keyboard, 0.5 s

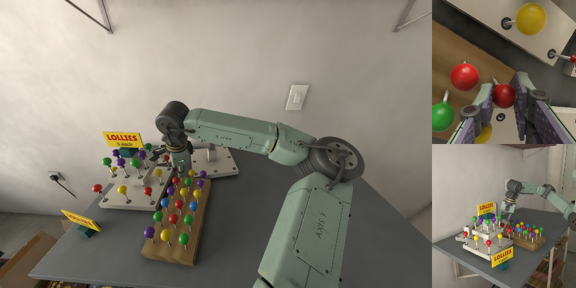R -136 377 400, -13 96 27, -42 -30 86, 22. Base. Camera 472, 0 54 84, 100 0 0

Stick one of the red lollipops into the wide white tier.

> d2 r60 w17 x4
